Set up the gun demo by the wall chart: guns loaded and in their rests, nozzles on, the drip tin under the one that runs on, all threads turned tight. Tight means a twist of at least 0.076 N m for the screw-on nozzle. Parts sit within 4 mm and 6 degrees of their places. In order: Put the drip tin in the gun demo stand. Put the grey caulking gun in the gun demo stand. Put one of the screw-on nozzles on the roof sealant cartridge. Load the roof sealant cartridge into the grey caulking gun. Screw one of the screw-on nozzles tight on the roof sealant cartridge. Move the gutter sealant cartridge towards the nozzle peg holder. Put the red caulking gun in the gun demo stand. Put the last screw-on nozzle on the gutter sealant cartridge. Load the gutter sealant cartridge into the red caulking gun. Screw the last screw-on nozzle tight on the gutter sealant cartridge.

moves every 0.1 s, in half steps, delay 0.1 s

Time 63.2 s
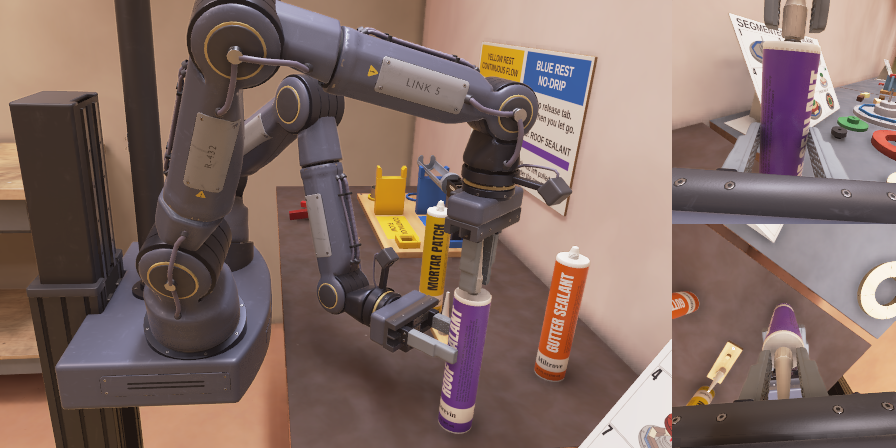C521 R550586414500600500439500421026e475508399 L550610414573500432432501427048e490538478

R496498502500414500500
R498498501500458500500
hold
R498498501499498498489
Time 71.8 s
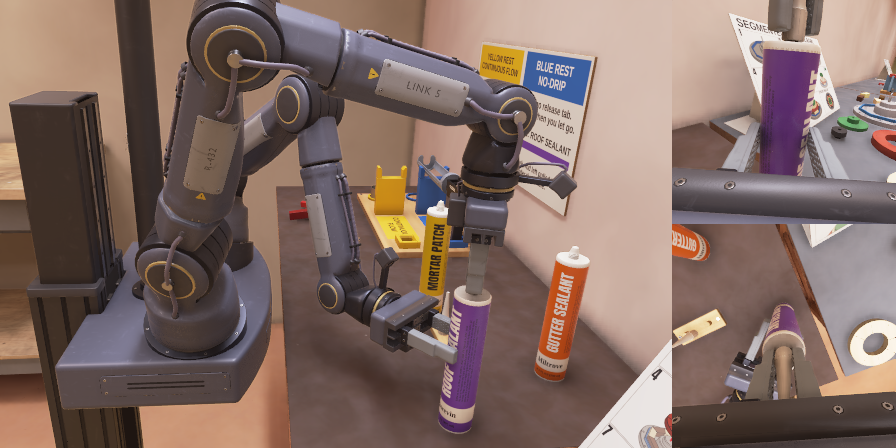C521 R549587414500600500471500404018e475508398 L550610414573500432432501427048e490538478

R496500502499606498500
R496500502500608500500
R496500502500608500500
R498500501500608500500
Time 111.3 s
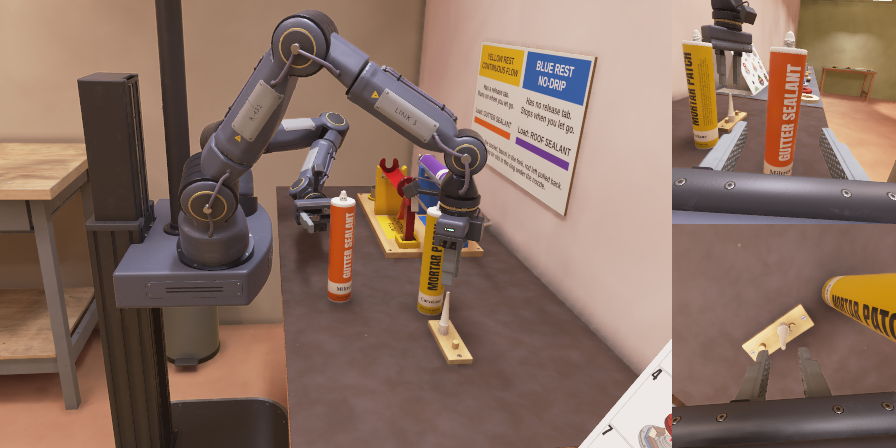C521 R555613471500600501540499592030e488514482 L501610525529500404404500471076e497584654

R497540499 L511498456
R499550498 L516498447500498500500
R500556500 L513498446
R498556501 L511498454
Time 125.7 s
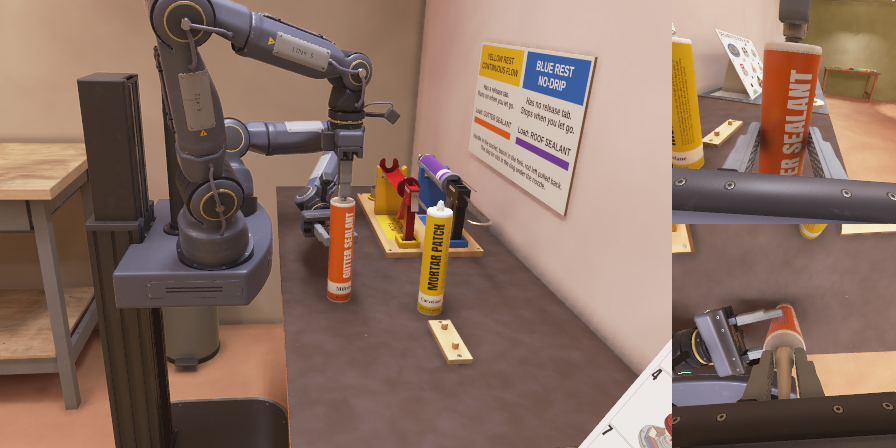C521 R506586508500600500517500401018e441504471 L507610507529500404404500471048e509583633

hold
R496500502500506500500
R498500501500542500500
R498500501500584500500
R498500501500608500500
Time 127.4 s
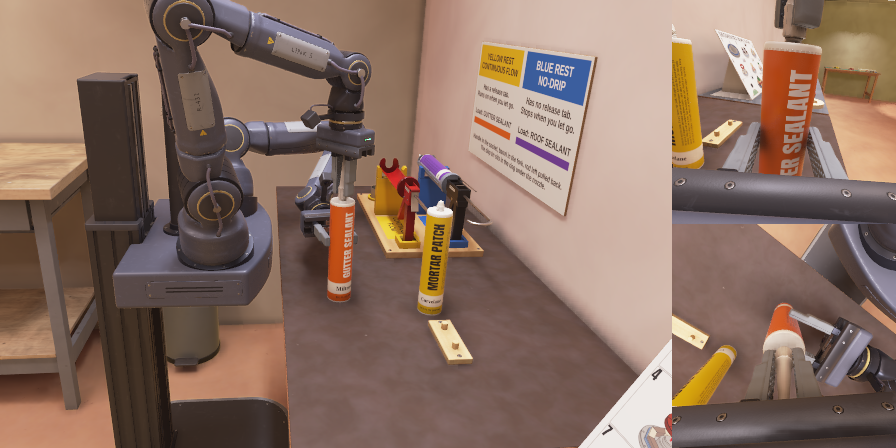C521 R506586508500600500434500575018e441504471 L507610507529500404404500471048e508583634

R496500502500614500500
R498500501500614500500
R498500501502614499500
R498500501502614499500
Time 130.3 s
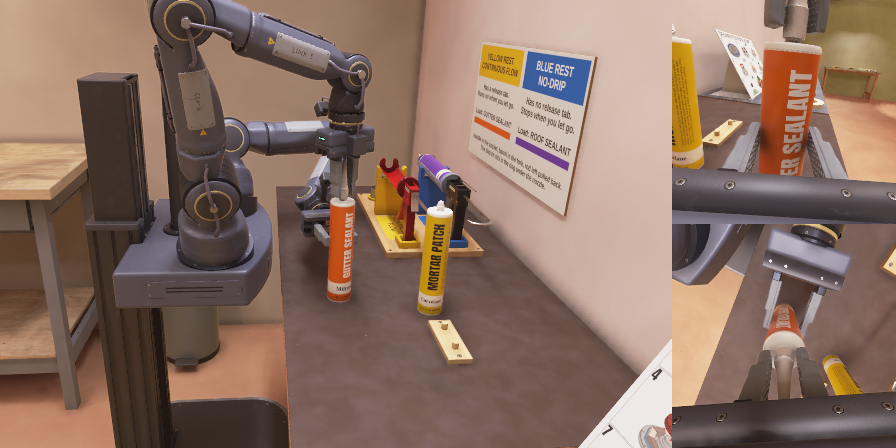C521 R506586508500600500571500571026e441504472 L507610507529500404404500471048e509583633

R498498501499384498500
R498498501499384498500
R496500500500386500500
R497500499500386500500
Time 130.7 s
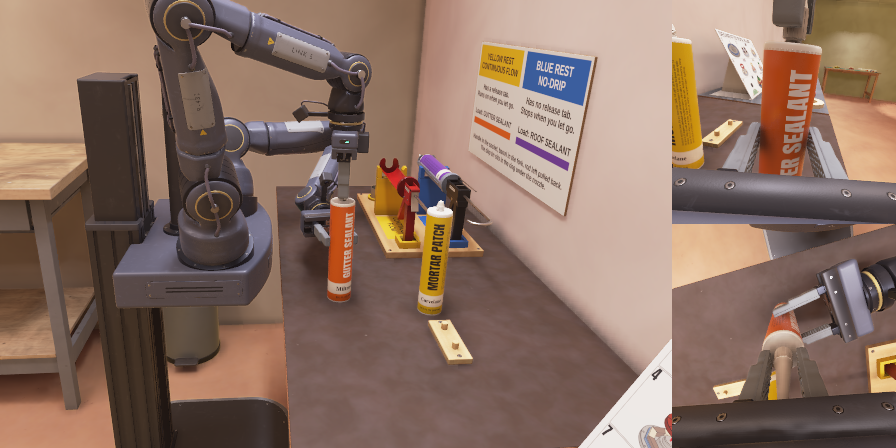C521 R506586508501600500494500600026e441504472 L507610507529500404404500471048e509583633

R498498501500384500500
R498498501500386500500
R496498502499388498500
R496500502499386498500
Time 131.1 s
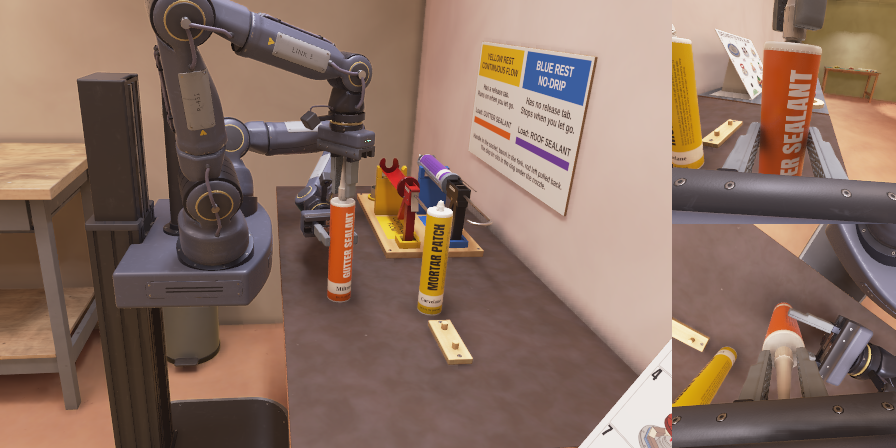C521 R506586508500600500422500562026e441504472 L507610507529500404404500471048e509583633

R498498501499384498500
R498498501500386500500
R498498501500384500500
R498500501499386498500
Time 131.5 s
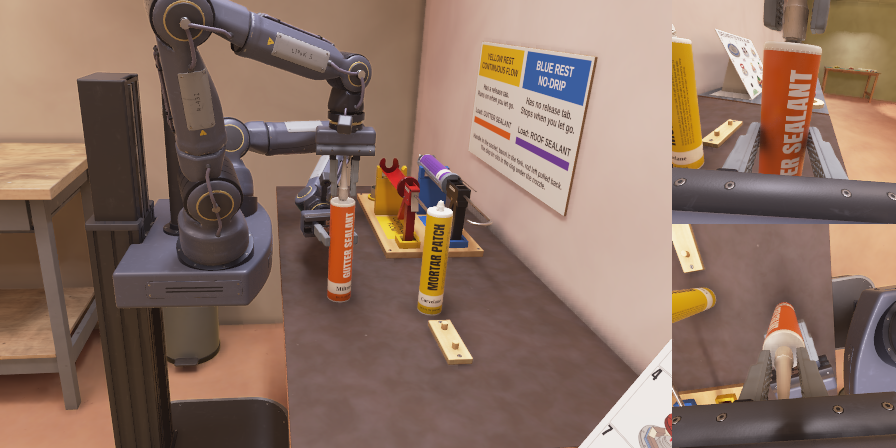C521 R506586508500600501401500484026e441504471 L507610507529500404404500471048e509583633

R498500501499386498500
R497498499500384500500
R497498499500384500500
R498498501499386498500
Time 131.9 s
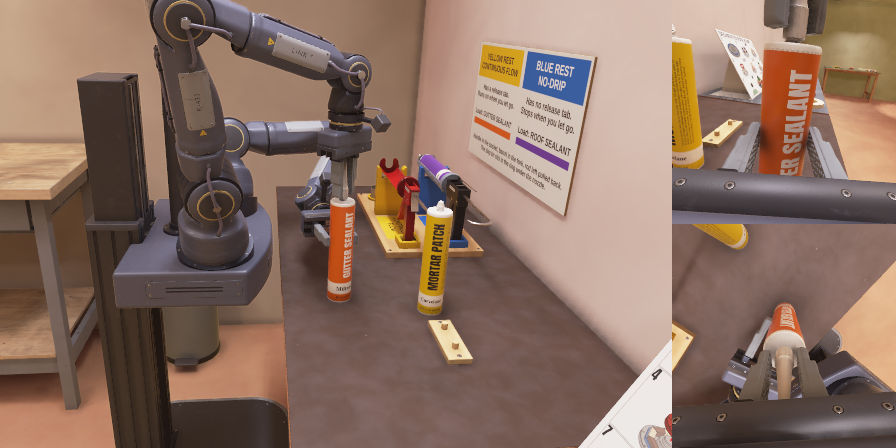C521 R506586508500600501454500411026e441504471 L507610507529500404404500471048e509583633

R496500502499388498500
R496500502500424500500
hold
R498498501
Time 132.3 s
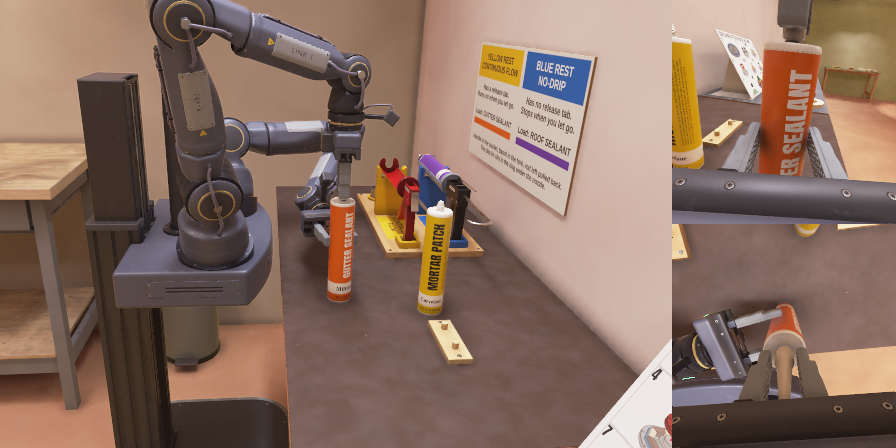C521 R506586508500600500514500401026e441504471 L507610507529500404404500471048e509583633

R498498501499500498489
hold
R498498501500500500500
hold
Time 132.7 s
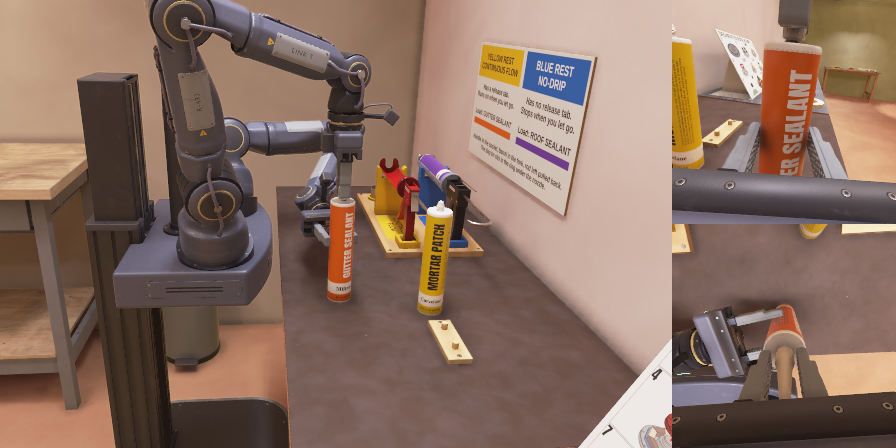C521 R506586508501600500516500401019e441504471 L507610507530500404404500470048e509583634

R498498501500506500500
R498498501500542500500
R498500501500584500500
R498500501500608500500
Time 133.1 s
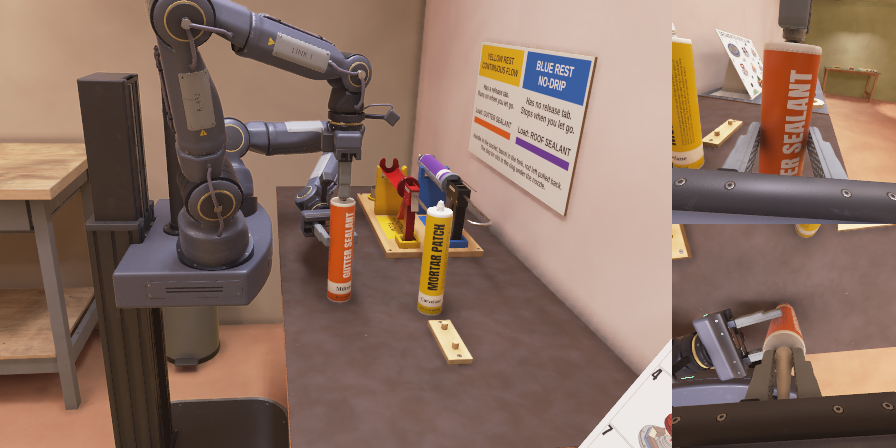C521 R506586508500600500505500400018e441504471 L507610507530500404404500470048e509583633

R496500502500614500500
R496500502500616500500
R498500501500614500500
R498500501503614501500
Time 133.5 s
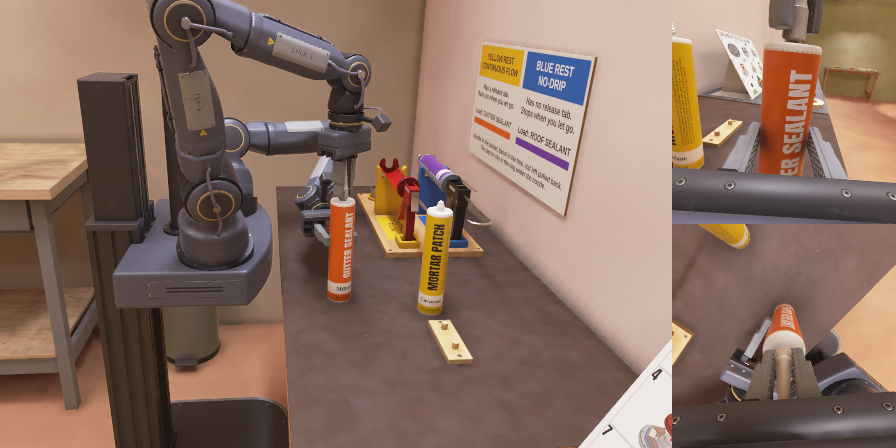C521 R506586508501600500431500428018e441504471 L507610507529500404404500471048e509583633

R497500499503614501500
R496500502500616500500
R496500502500618500500
R498500501500614500500
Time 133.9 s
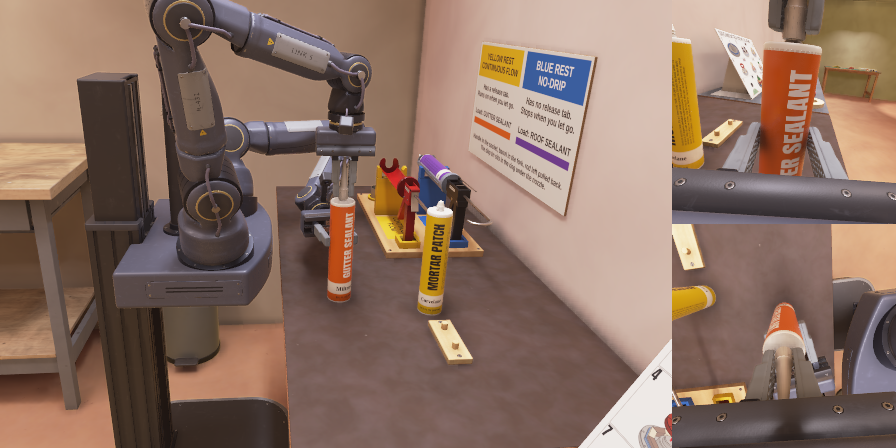C521 R506586508501600500400501502018e441504471 L507610507529500404404500471048e509582633

R497500499501616502500
R498500501501616502500
R496500502500614500500
R496500502500614500500
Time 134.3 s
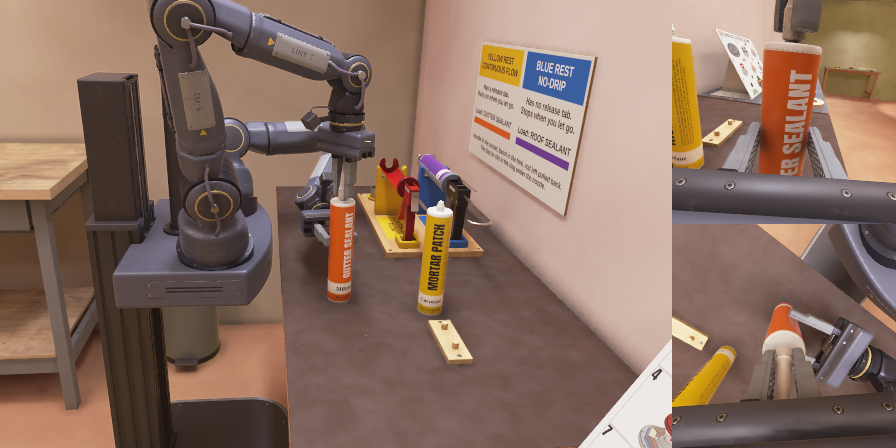C521 R506587508500600500435500576018e441504472 L507610507529500404404500471048e509582633

R496500502502616499500
R498500501503616501500
R498500501503614501500
R498500501500616500500
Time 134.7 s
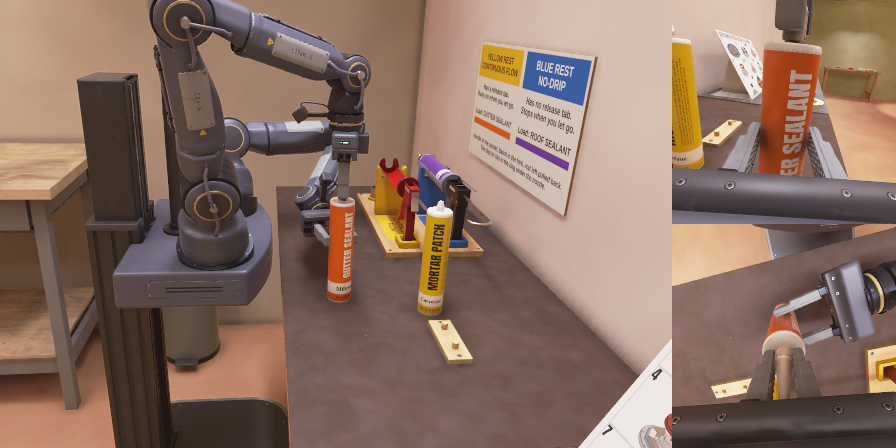C521 R506587508501600500512500599018e441504472 L507610507529500404404500471048e509583634

R496500502500614500500
R496500502500614500500
R498500501502614499500
R498500501502614499500
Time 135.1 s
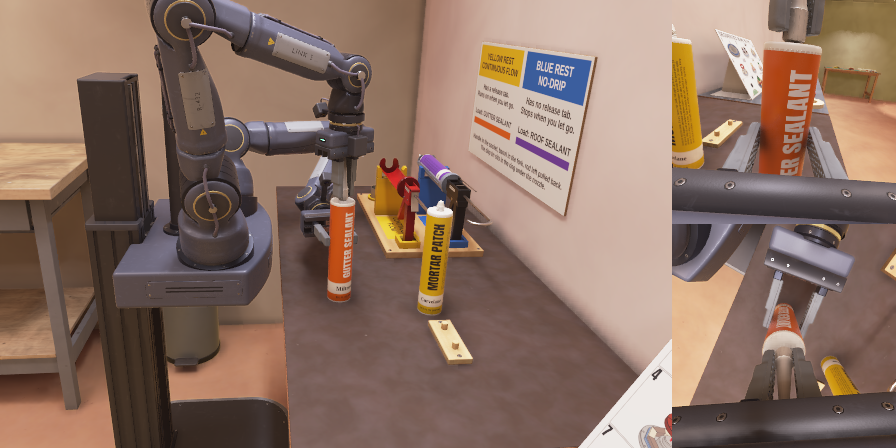C521 R506587508500600500582500558018e441504472 L507610507529500404404500471048e509583634

R498500501500616500500
R496500502500614500500
R496500502502612499500
R496500502502572499500
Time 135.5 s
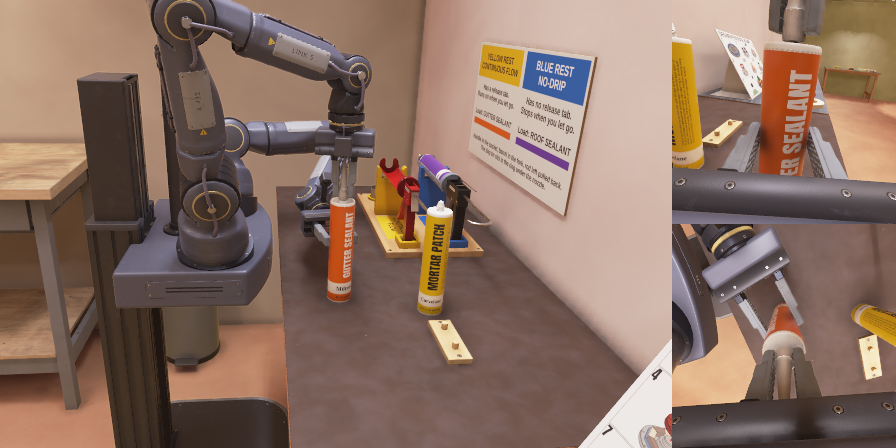C521 R506587508500600500597500478018e441503472 L507610507529500404404500471048e508583634

R498500501
R498500501500506500500
hold
hold
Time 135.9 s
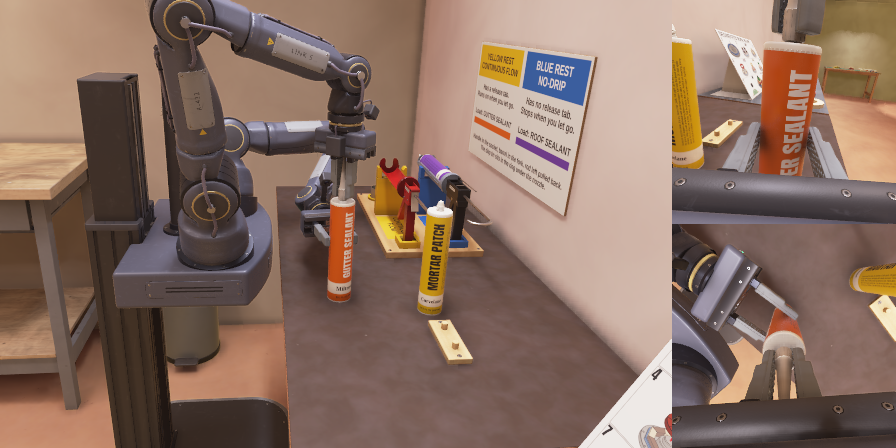C521 R506587508501600500585499448018e441503472 L507610507529500404404500471048e509583633

R498500501500500500510
R498500501500500500508
hold
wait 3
R498498501500494500500
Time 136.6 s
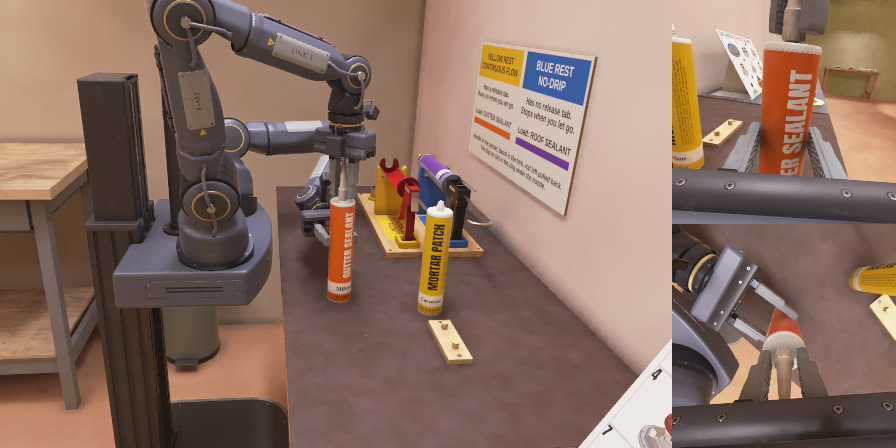C521 R506587508500600500585500448026e441504472 L507610507529500404404500471048e509582633

R498498501500458500500
R498498501500416500500
R496498502500390500500
R496498502500386500500
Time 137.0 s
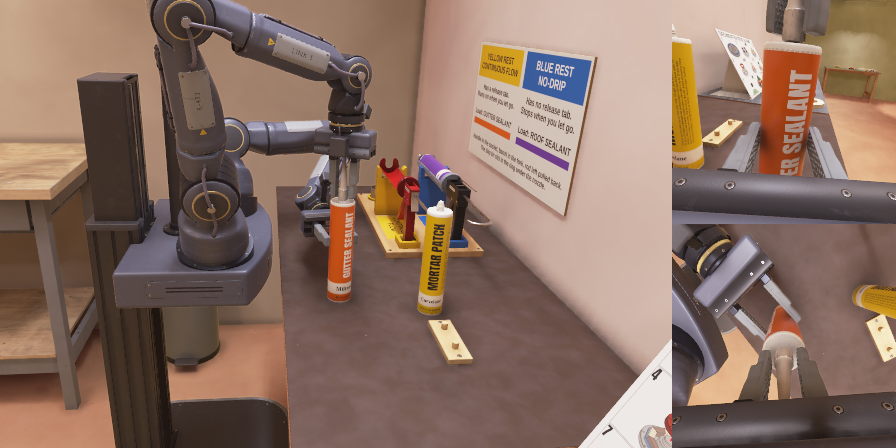C521 R506587508500600500597500475026e441503472 L507610507529500404404500471048e509582633

R498500501500384500500
R498500501500384500500
R498498501500384500500
R497498499500386500500
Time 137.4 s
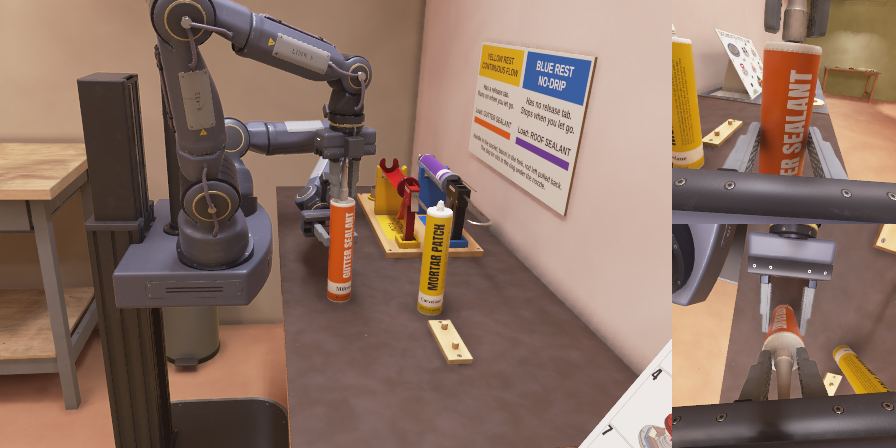C521 R506587508500600500583500555026e441504472 L507610507529500404404500471048e509582633

R497498499499386498500
R496500502499384498500
R496500502500384500500
R498498501500384500500
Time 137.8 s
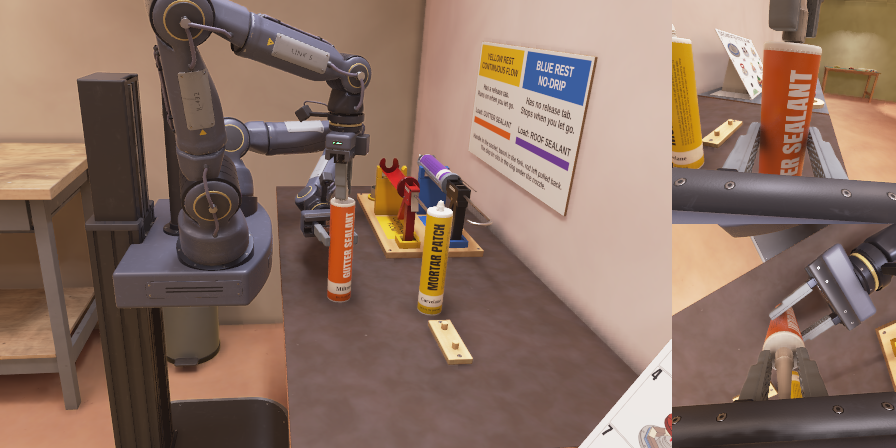C521 R506587508501600500505500600026e441504472 L507610507529500404404500471048e509582633

R500498500500384500500
R498498501499384498500
R498500501499384498500
R496498502500386500500
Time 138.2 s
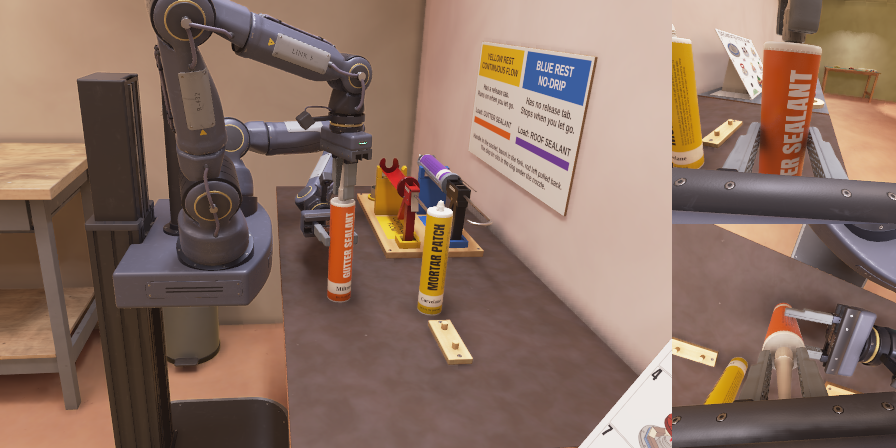C521 R506587508500600500437500577026e441504472 L507610507529500404404500471048e509582633

R498498501500386500500
R498498501499386498500
R497500499499386498500
R497500499499386498500
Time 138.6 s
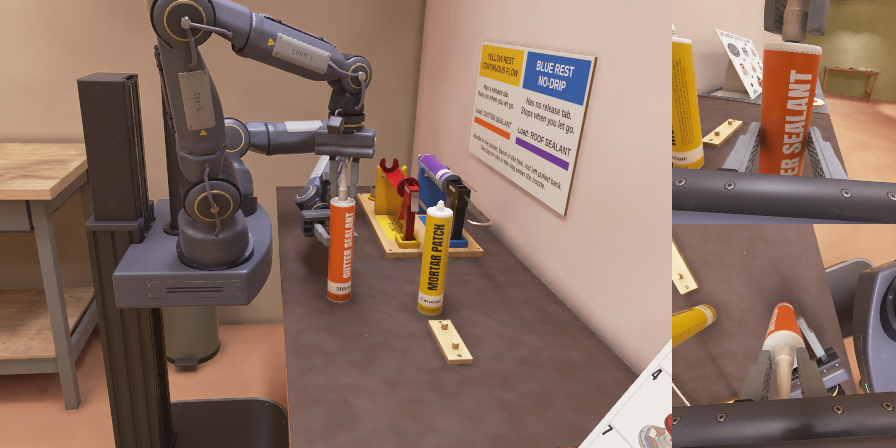C521 R506587508500600501400500505026e441504472 L507610507529500404404500471048e509582633

R498498501500384500500
R496498502500386500500
R496498502499382498500
R498500501499382498500
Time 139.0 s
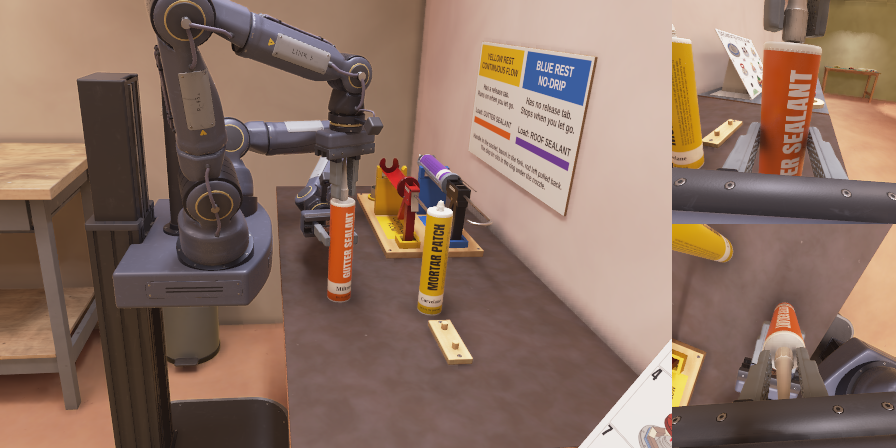C521 R506587508500600501428500430026e441504472 L507610507529500404404500471048e509582633

R498500501499386498500
R498498501500392500500
R498498501500426500500
R498498501500468500500
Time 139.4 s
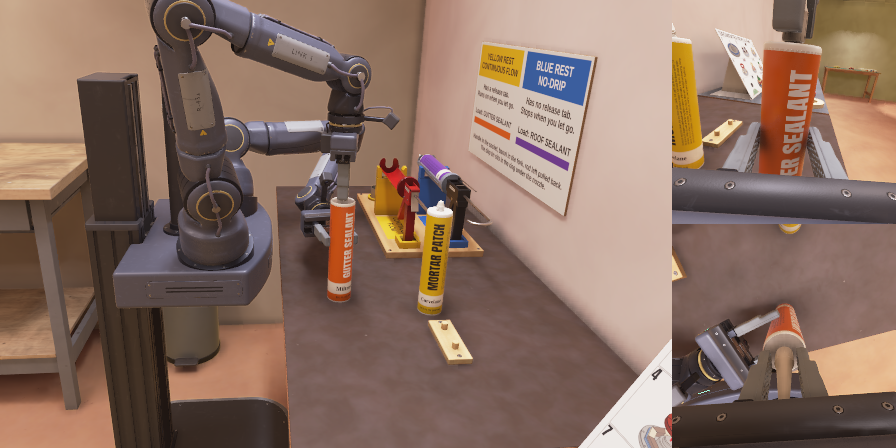C521 R506587508500600500503500400026e441504471 L507610507529500404404500471048e509582633

hold
R497498499500500500488
R498500501
hold
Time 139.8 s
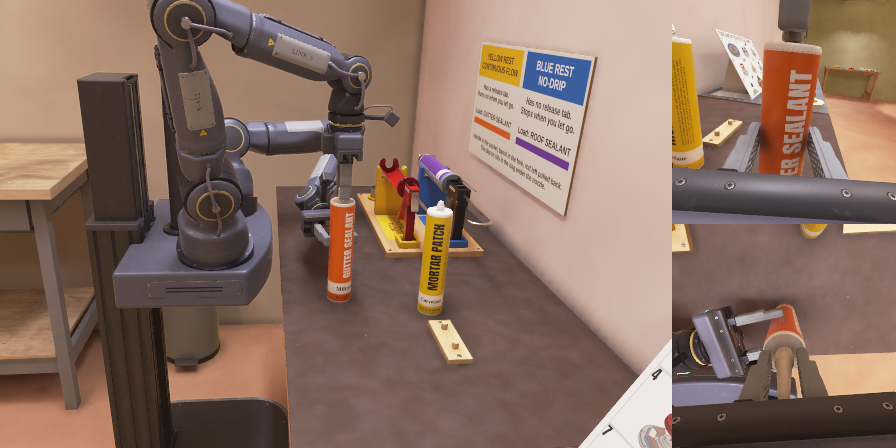C521 R506587508500600500517500401026e441504472 L507610507529500404404500471048e509582633

hold
R496498502500504500500
R496498502500540500500
R498498501500580500500
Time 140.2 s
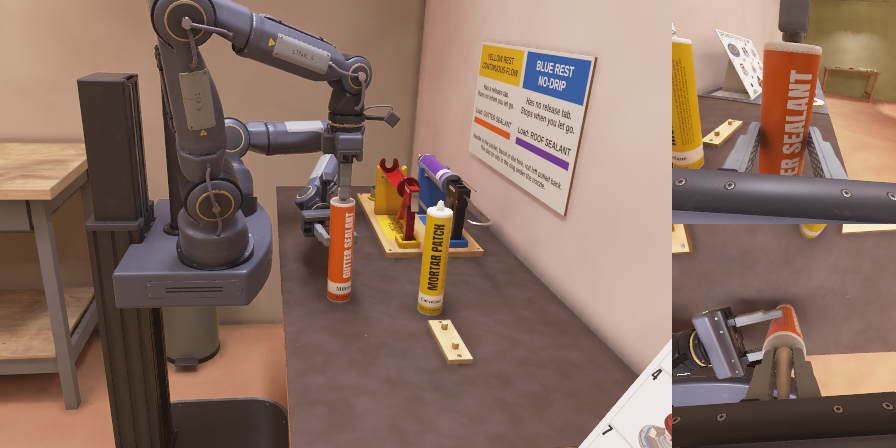C521 R506587508500600500515500401018e441504472 L507610507529500404404500471048e509583633

R498500501500600500500
R498500501500606500500
R496500502500608500500
R496500500500608500500
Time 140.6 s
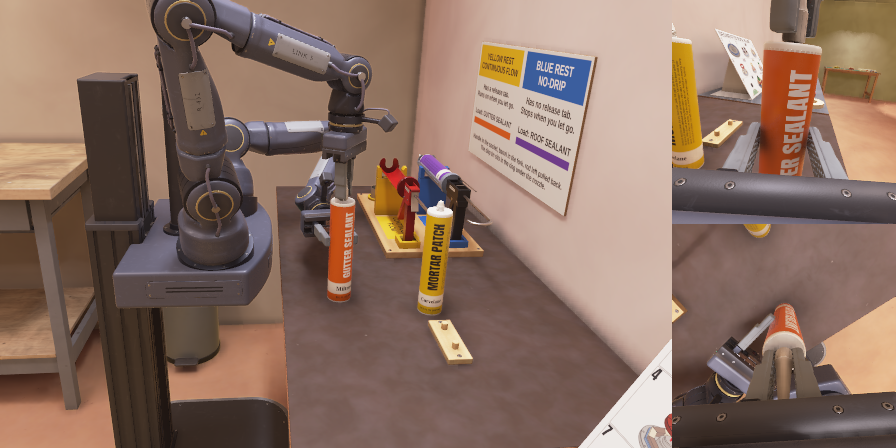C521 R506587508500600500452500413018e441504472 L507610507529500404404500471048e508583634

R498500501500608500500
R498500501501608502500
R498500501501608502500
R496500502500608500500
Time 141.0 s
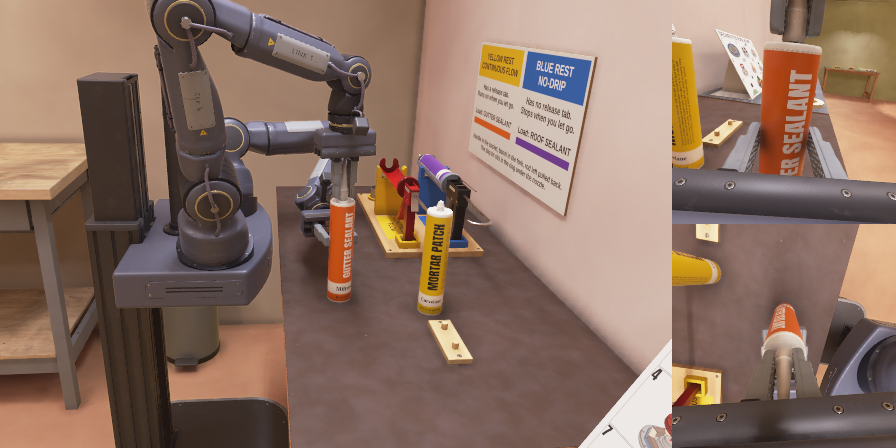C521 R506587508500600500402500481018e441504472 L507610507529500404404500471048e509582633

R496500502500608500500
R498500501502606499500
R498500501503606501500
R498500501503608501500
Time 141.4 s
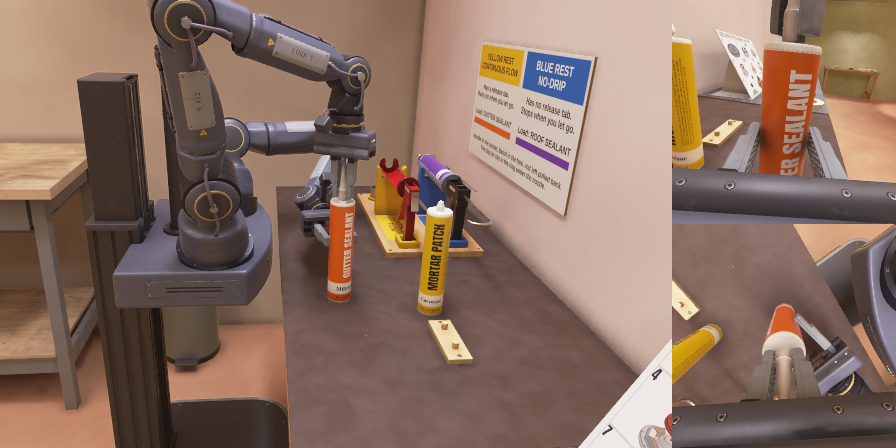C521 R506587508501600500412501548018e441504472 L507610507529500404404500471048e509583633

R496500502500606500500
R496500502500608500500
R498500501502606499500
R498500501502608499500
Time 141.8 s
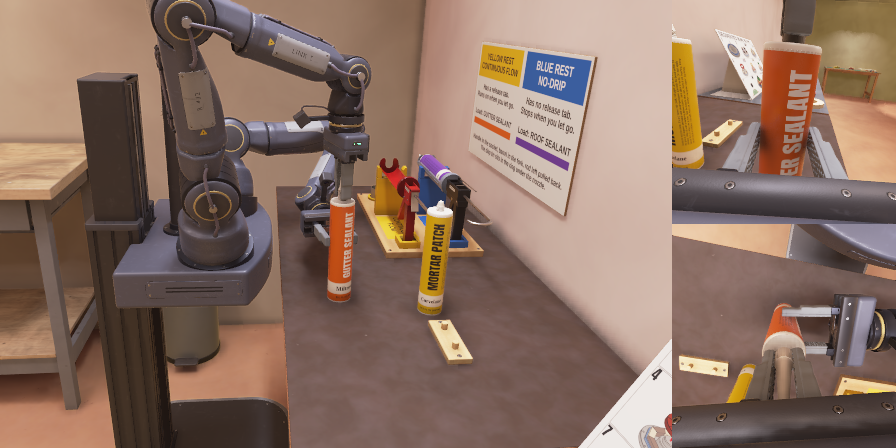C521 R506587508500600500471501596018e441504472 L507610507529500404404500471048e509583634

R498500501503608501500
R498500501502606499500
R498500501500608500500
R496500502500608500500
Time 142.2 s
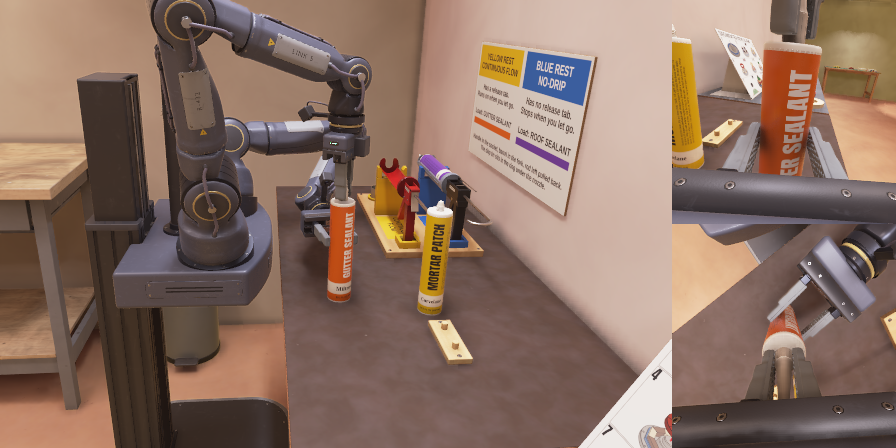C521 R506587508500600500547500588018e441504472 L507610507529500404404500471048e509582633

R498500501502608499500
R496500502502608499500
R498500501500608500500
R498500501500606500500
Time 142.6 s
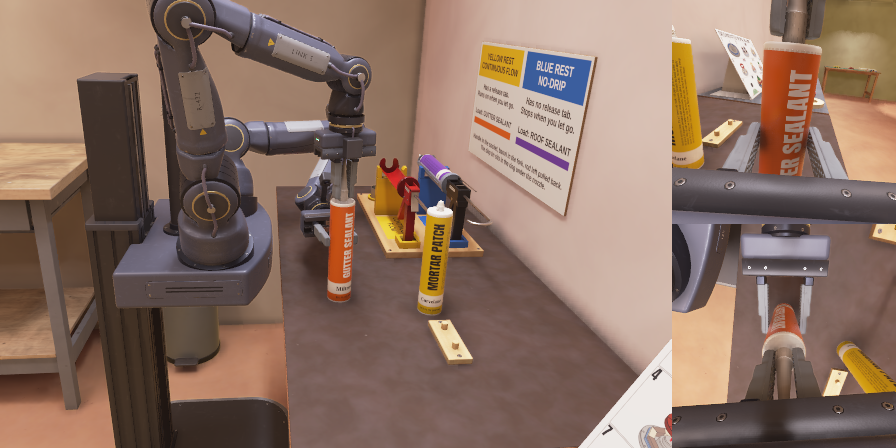C521 R506587508500600500595500531018e441503472 L507610507529500404404500471048e509582633

R498500501502592499500
R498500501502574499500
R498500501500556500500
R498500501500542500500
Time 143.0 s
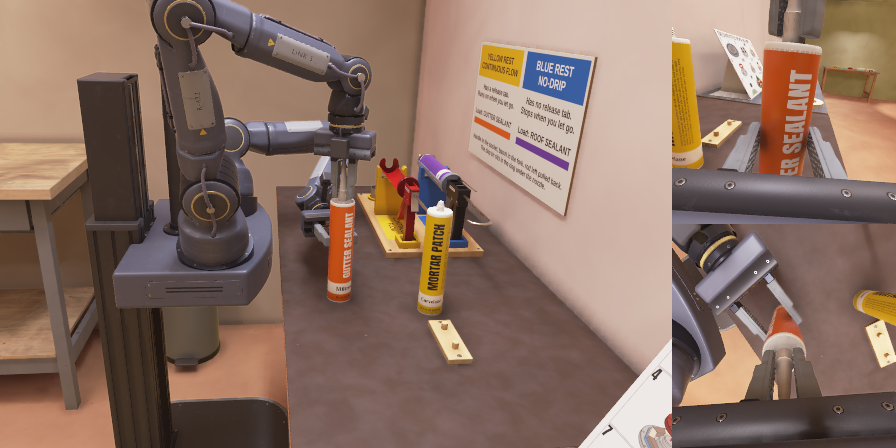C521 R506587508500600500592500461018e441503472 L507610507529500404404500471048e508583634

R496500502500528500500
R496500502500520500500
hold
R498500501500504500500
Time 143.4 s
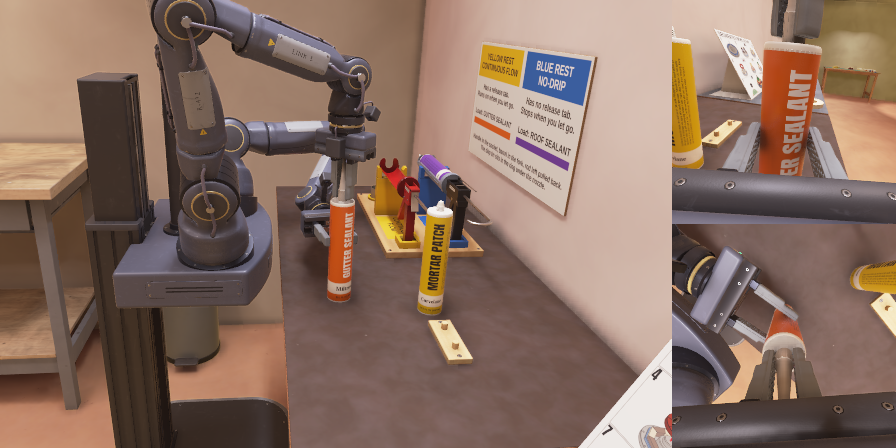C521 R506588508500600500583500445018e441503472 L507610507529500404404500471048e508583634

hold
hold
R496500500500516500500
R496500500500530500500
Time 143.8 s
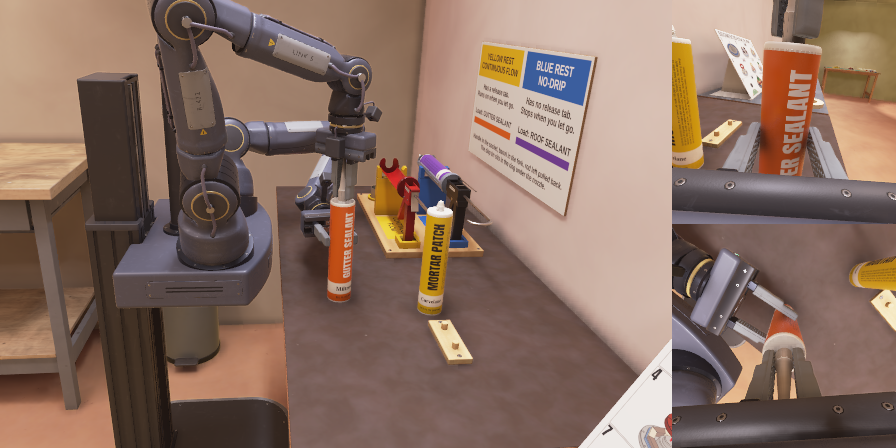C521 R506588508500600500583500444018e441503472 L507610507529500404404500471048e509583634

R496500502500530500500
R498500501500522500500
R498500501500514500500
hold
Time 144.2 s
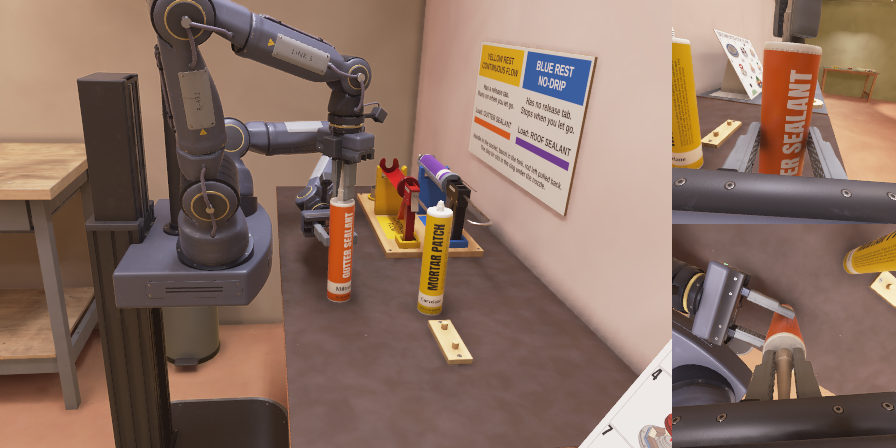C521 R506588508500600500571500429018e441503472 L506610507529500404404500471048e508583634

hold
R498500501500500500512
hold
hold
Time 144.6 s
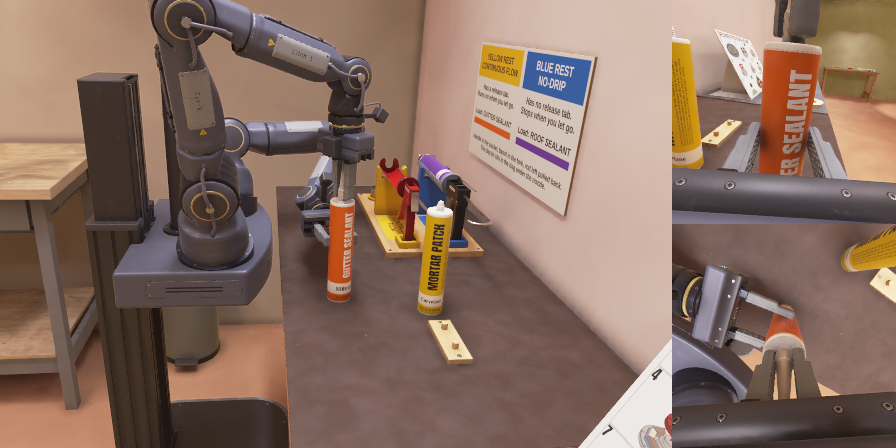C521 R506588508500600500570500428018e441503472 L507610507529500404404500471048e508583634

hold
R497496499
R496486500
R496474502
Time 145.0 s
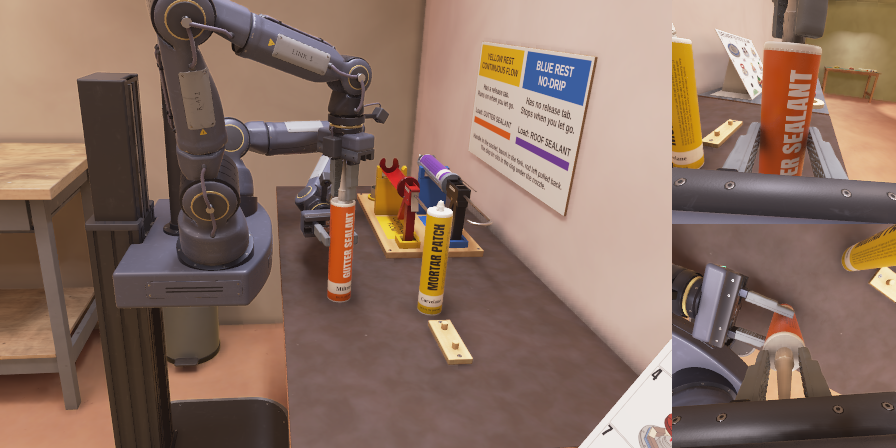C521 R506587508500600500569500428030e441503472 L507610507530500404404500470048e509583633

R498460501
R498446501
R498434501
R498428501
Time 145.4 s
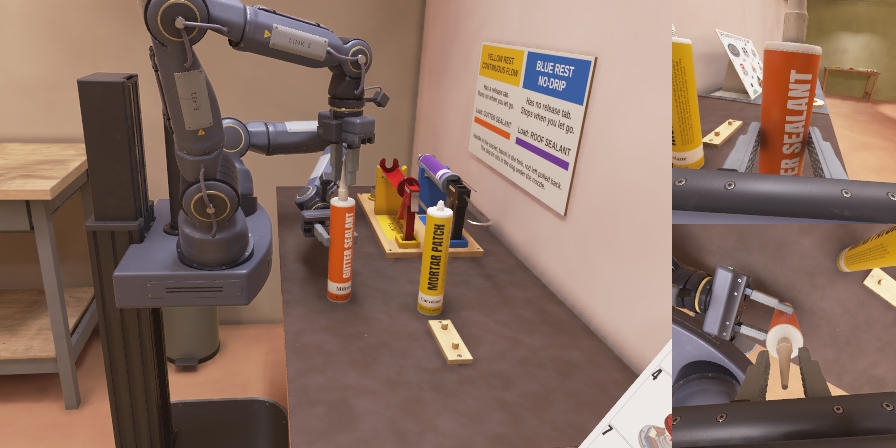C521 R506578508500600500569500428030e439504472 L507610507530500404404500470048e509583633

R497424499
R496426500
R496454502 L498496501499496503500
R498484501 L502492504499492507500
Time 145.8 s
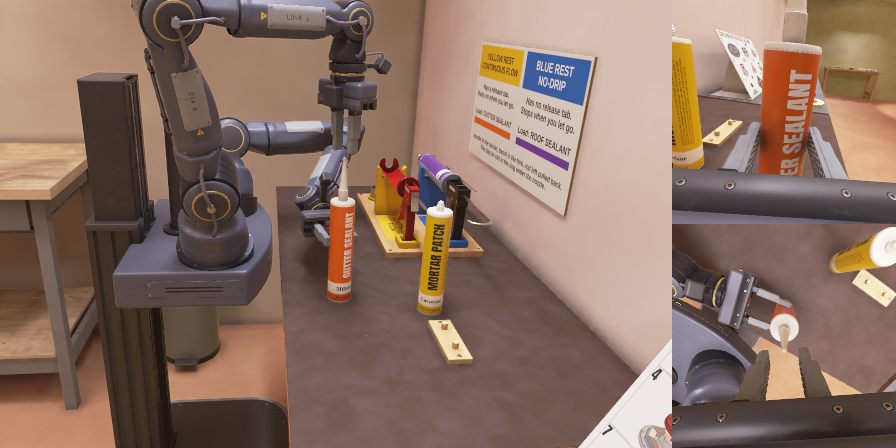C521 R506563508501600500569500428030e436504471 L507610507531500405405499469048e509582633

L509488504500486513500
L515486508497480517500
L520486512497474521500
R496500502 L528482520498472523500
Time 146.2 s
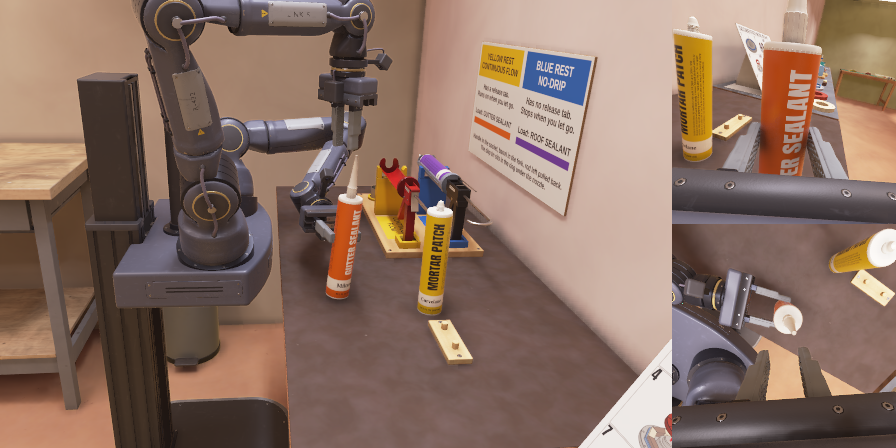C521 R506562508500600500569500428030e437504471 L510609509543505410411487457048e510578630

L530480523498472523500
L531480527497470524500
L531480529497470524500
L531480531497470524500
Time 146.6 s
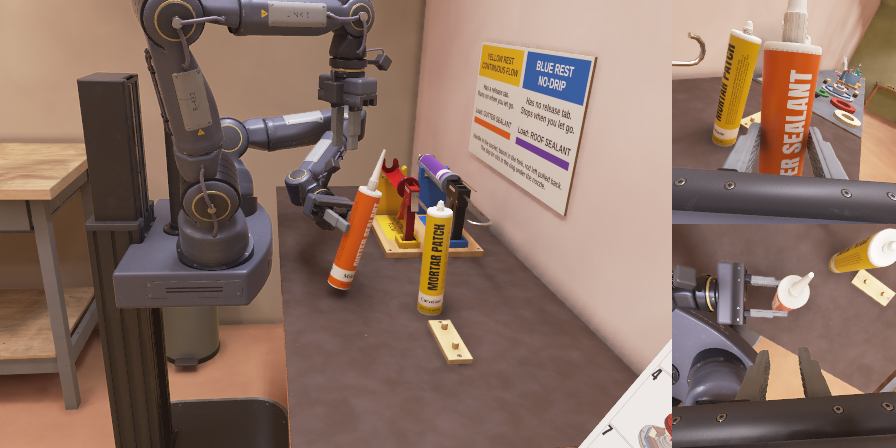C521 R506563508500600500569500428030e437504471 L516606513558512420424473441048e510573629

L531480534496472522500e494480505
L531478538496470522500e493480508
L531476540496470522500
L530476541496470522500
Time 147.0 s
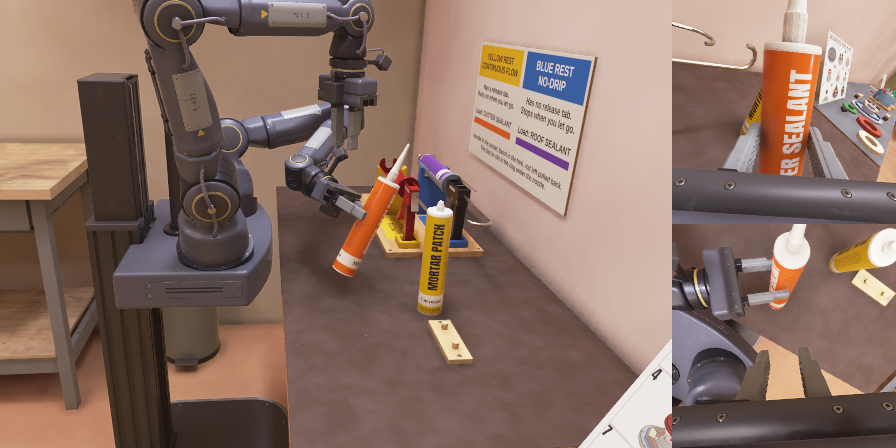C521 R506563508500600500569500428030e437504471 L523602521571522433444459427048e509567630

L529476544496470522500
L528476546496470522500
L529476548495470521500e487476518
L527474549495470521500
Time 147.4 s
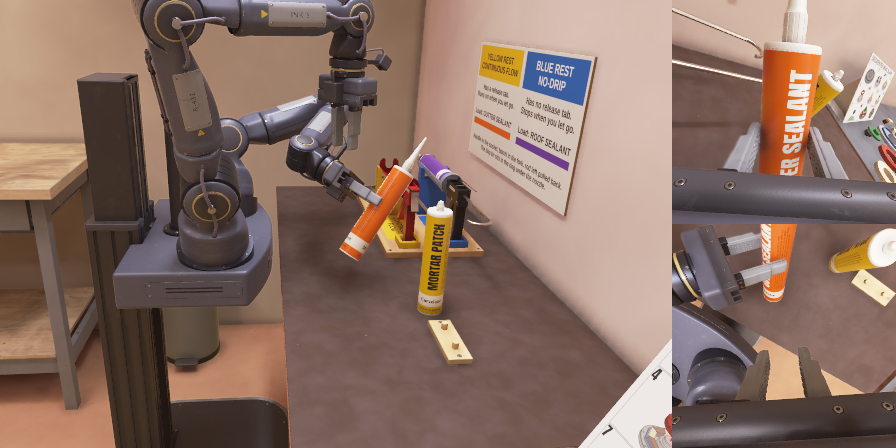C521 R506563508500600500569500428030e437504471 L529597530579533449469450419048e506560632

L526474552494470523500
L524474553493470521500
L523476554495470521500e480480523
L522474556495470521500e480482522
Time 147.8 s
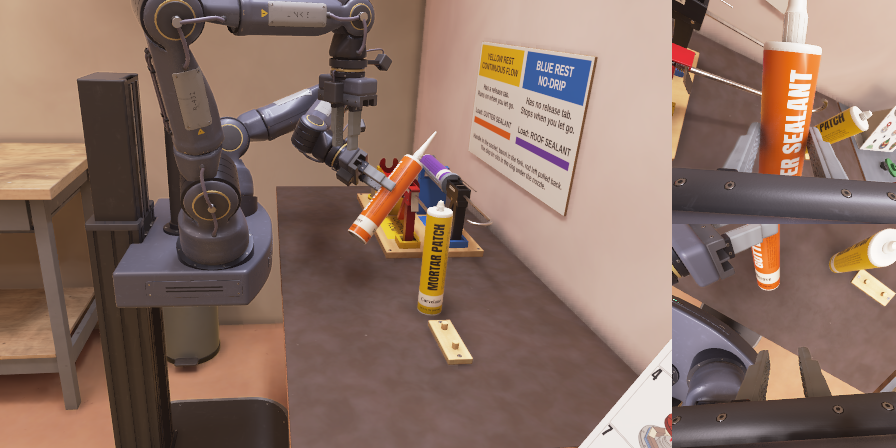C521 R506563508500600500569500428030e437504471 L535593541582545465497443418048e502554637

L519476555493470521500e480482523
L520474557493470521500e479482524
L518476558493470521500e479486524
L517476561493470521500
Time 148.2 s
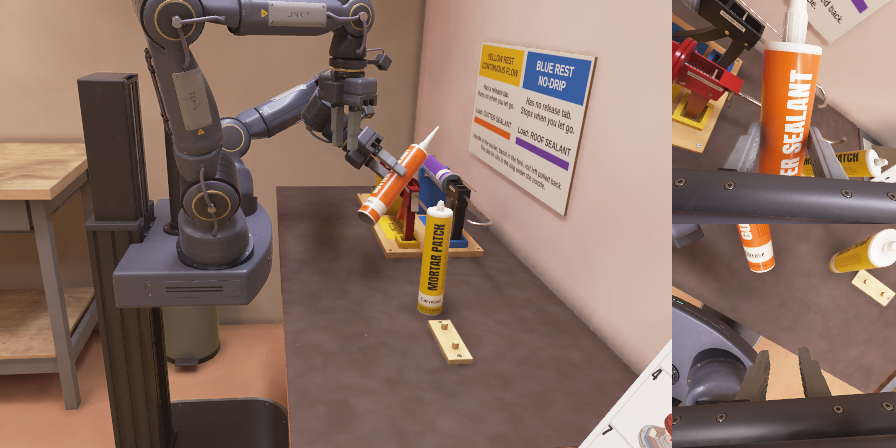C521 R506563508500600500569500428030e437504471 L540588553579558481524441423048e498550642

L515478562493470521500
L514478563494470523500
L514480563493470521500e483494520
L511480562493470521500e486498521
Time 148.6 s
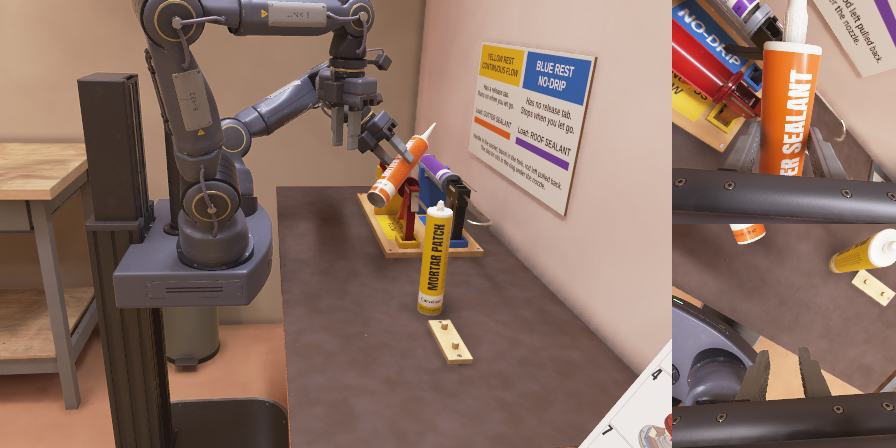C521 R506563508500600500569500428030e437504471 L543584566570571494550444434048e492547646

L509484563493472521500
L509482563493472521500
L507484566491470522500
L506486564491470522500
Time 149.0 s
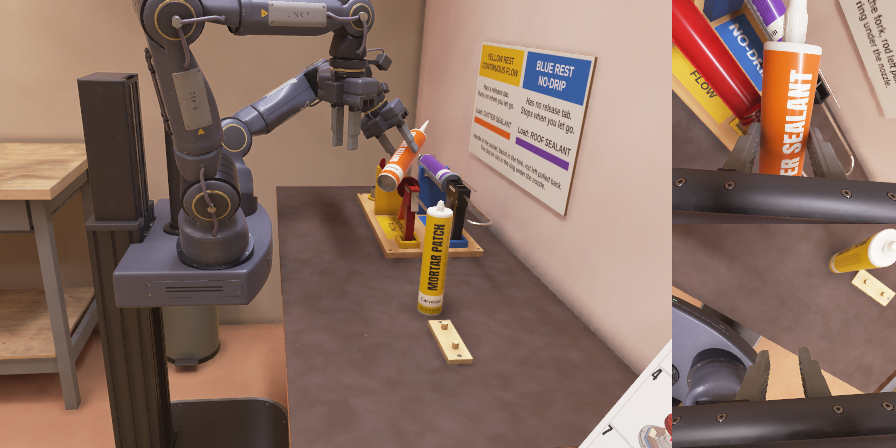C521 R506563508500600500569500428030e437504471 L546581579558581503572451450048e489546651

L503490563491472522500e488506517
L503492563491472522500
L500496563491472522500
L498496564492472524500
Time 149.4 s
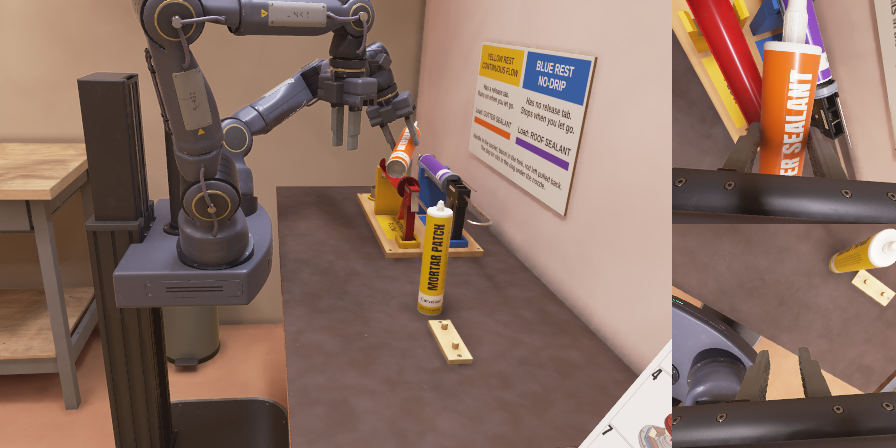C521 R506563508500600500569500428030e437504471 L547580593542591507588462470048e486547654

L498500562490472525500e479490513
L497506560489474523500e479488511
L494510559489474523500e481490512
L492514555490474525500e484488508
